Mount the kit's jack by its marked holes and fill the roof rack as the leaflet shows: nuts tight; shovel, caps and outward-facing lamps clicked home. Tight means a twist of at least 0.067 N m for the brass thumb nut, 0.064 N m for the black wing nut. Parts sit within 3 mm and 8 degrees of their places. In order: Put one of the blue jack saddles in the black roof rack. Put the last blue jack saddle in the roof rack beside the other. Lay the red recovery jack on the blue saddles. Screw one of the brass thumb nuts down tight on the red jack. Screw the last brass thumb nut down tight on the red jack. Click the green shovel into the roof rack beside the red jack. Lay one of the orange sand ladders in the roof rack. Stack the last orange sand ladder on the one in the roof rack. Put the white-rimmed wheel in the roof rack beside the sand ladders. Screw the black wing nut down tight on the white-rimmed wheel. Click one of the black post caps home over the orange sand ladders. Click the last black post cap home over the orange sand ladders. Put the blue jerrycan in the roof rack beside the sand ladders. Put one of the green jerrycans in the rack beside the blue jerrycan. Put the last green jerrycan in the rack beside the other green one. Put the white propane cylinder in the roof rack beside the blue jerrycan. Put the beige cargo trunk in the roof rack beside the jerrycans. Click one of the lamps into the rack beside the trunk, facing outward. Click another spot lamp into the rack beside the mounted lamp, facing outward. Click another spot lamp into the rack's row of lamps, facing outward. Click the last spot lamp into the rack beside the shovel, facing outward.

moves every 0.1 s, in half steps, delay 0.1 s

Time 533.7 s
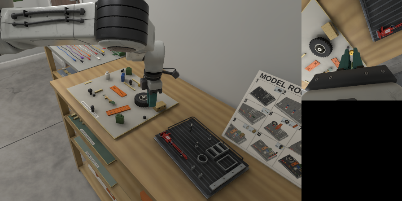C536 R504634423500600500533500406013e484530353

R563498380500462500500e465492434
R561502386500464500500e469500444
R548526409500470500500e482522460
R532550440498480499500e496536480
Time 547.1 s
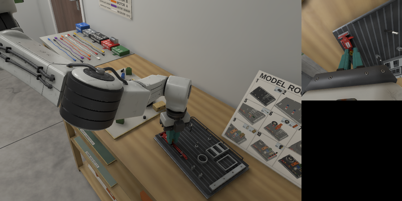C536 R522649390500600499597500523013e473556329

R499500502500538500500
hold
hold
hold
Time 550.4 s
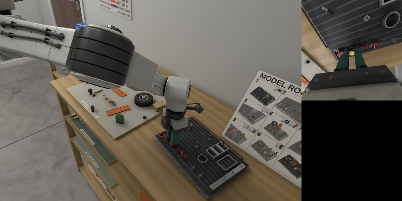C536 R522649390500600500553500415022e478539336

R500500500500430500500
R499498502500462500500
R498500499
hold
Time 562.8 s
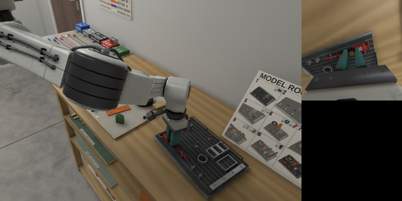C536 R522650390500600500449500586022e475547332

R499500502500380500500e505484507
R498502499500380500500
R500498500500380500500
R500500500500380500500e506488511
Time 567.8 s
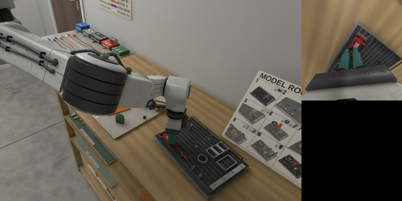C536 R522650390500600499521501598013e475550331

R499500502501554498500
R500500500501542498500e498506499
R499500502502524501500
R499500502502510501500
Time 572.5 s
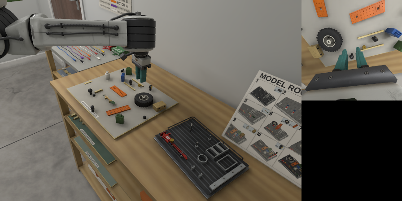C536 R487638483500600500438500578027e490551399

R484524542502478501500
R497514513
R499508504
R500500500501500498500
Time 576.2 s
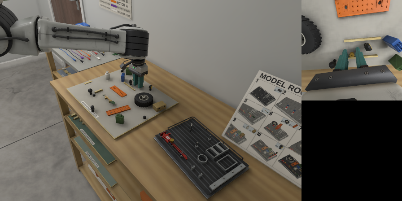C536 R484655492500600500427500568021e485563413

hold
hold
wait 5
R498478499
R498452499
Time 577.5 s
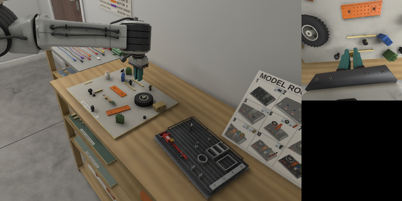C536 R485642491500600501425500566014e487556409

R549478381499418502500e518466388
R550490373499410502500e509472383
R550496371497408500500e503474385
R551492369500406500500
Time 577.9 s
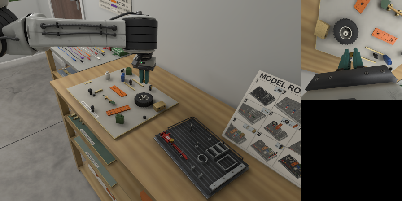C536 R494637468500600500401500516014e491548387

R551500369500406500500e486472389
R553496370500406500500e481468401
R550494371498406499500e476470407
R550494371500406500500e472474411
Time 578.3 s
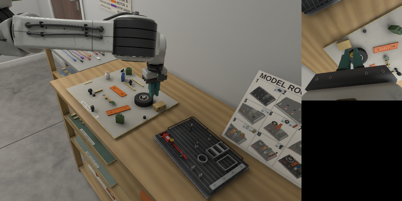C536 R506636441500600500413500450014e489541364

R551498372500408500500e468478416
R550496376500410500500
R549496375498412499500
R547496376498412499500
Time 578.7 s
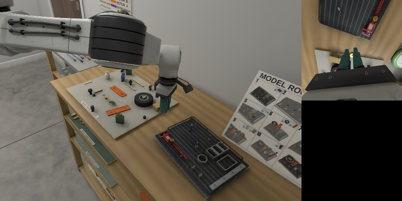C536 R517635415500600501462500407014e483536346

R549496378500412500500e465490443
R548498382500414500500e470492455
R542514398500426500500
R529540424498444499500
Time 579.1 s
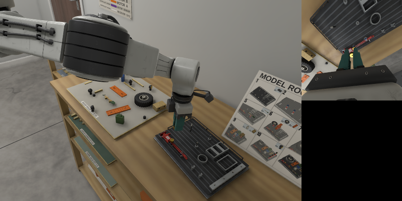C536 R528634389500600500524500403014e476535333

R517554456498464499500
R507550480
R501530496500496500500
R499512502
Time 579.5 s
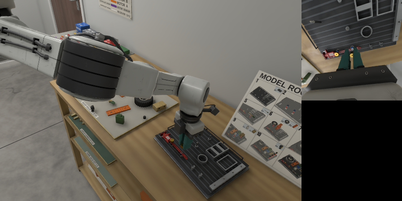C536 R532644378500600500550500414014e474542330

R500502500
hold
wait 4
R500500500
R500502500
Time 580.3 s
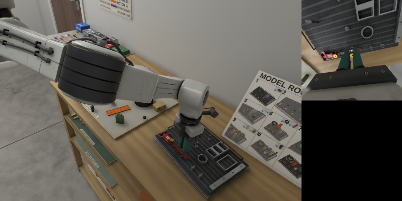C536 R532645378500600500550500414014e475544330

R500506500
R500506500
R500504500
R500504500
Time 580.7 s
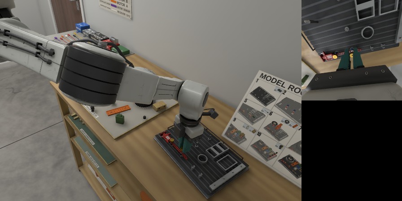C536 R532646378500600500550500414014e475544331

R500506500
R500506500
R499506502
R499508502e503500503
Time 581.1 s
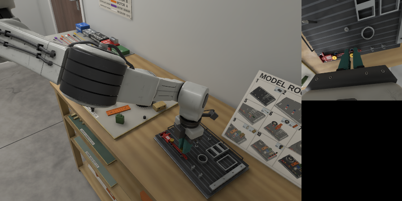C536 R532648378500600500550500414014e475545331

R500508500e503500503
R500506500e502500501
hold
hold
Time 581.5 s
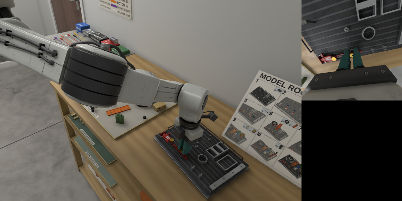C536 R532649378500600500550500414014e475546331

R500500497500536500500
R501500496500574500500
R500500494500600500500e500500497
R498500493500610500500
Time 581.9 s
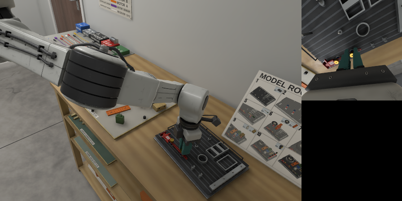C536 R532649378500600500518500402014e475546331

R498500493500614500500
R495500493500614500500e495502493
R494500495500614500500e498502496
R493500496500616500500e497504495
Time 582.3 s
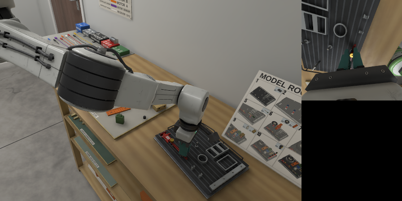C536 R532649376500600500440500420014e474547330

R491500498500616500500e495504493
R493500499500614500500e497506495
R492500501500614500500
R492500501500616500500e494506495
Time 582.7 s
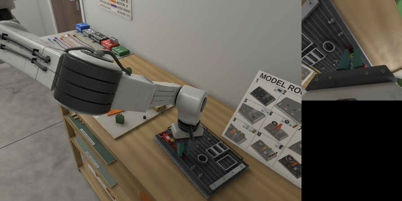C536 R531649375500600500400500491014e473547328

R492500503500616500500
R493500505500614500500e497504497
R495500506501614498500e498508496
R496500507501614498500e495510496
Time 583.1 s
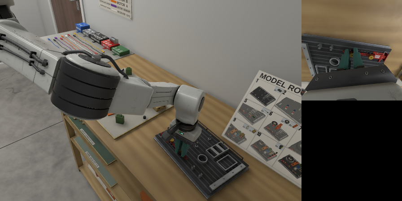C536 R529649376500600499427501568014e472549327

R496500507500614500500e497512497
R498500509502616501500e498514499
R501500508501616498500e498514499
R501500508501614498500
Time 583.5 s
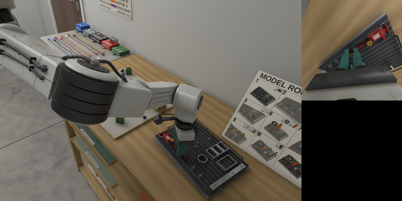C536 R529649377500600499502501600014e471551326

R503500508501614498500e499514502
R505500507500616500500e499516502
R506500505500616500500e499518502
R506500505501614498500e498516499
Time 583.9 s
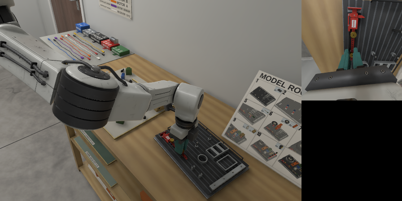C536 R529649379500600499575501566014e471554327

R506500502501614498500e498514499
R507500501501612498510
R506500500500592500508
R503500500500566500500e497510500
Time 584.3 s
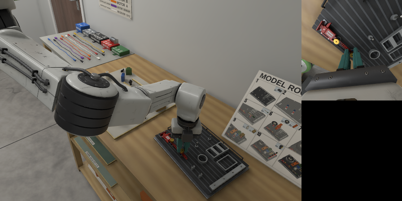C536 R531649379500600500600500491014e471557327

R501500498500536500500
R501500498501514498500
hold
hold
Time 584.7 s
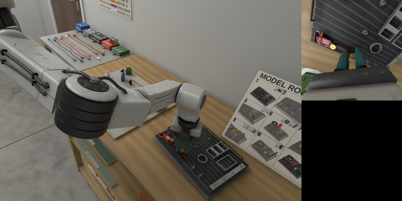C536 R531649379500600500595500468022e470559327

hold
hold
R497498495500460500500
R495500488500420500500e500486497
R496500489500396500500e503482500
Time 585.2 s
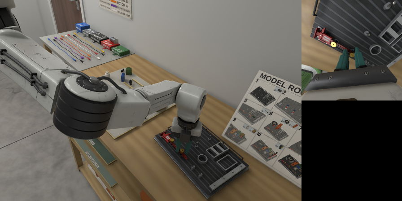C536 R531649378500600500599500487022e470559326

R498500496500386500500e506480502
R500500500500380500500
R500498500500378500500e506484505
R500498500500378500500
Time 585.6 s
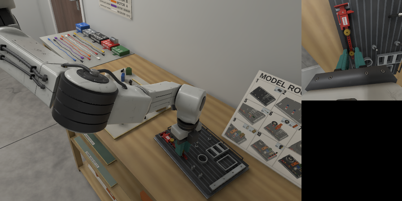C536 R531649377500600500577500564022e471555326

R500498500500380500500e506484505
R498500499500380500500
R500498500500380500500e505486504
R500500500500378500500
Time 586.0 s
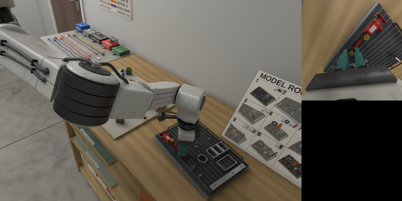C536 R530649377500600500499500600022e472552327

R500500500500378500500e506486505
R500500500500380500500
R499498502500380500500e503488505
R500496500500380500500
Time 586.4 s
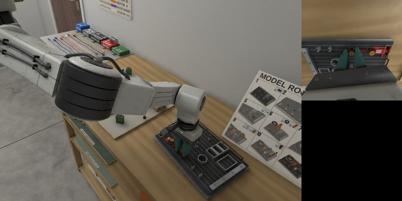C536 R531649377500600500423500563022e473550328

R498500499500378500500
R498504499500378500500e506496505
R500498500500380500500
R500498500500380500500e506488505
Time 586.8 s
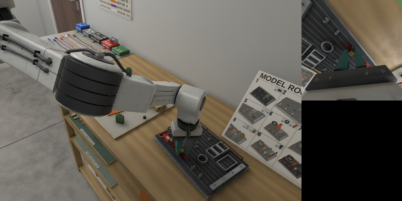C536 R531649377500600500402500481022e473548329

R500496500500380500500
R500500500500378500500e504492501
R500500500500378500500
R500500500500380500500e503492503
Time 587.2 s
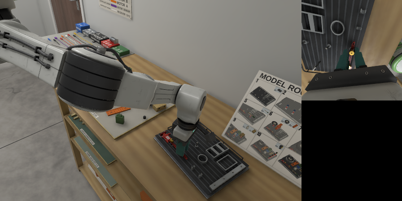C536 R530649377500600500452500412022e474546329

R500500500500380500500
R500498500500378500500e502492504
R500500500500382500478
R500498500500404500500
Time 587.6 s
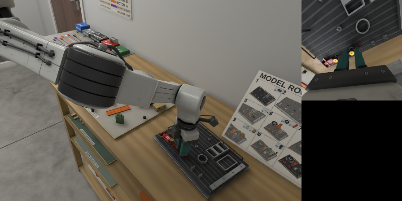C536 R530649377500600500537500407022e474545330

R500500500502430501500e498498499
R498500499502462501500
R500500500500486500500
hold
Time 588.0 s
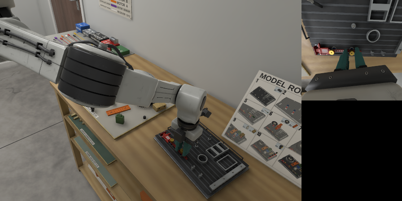C536 R530649377500600500573500431022e474545330

hold
hold
hold
hold
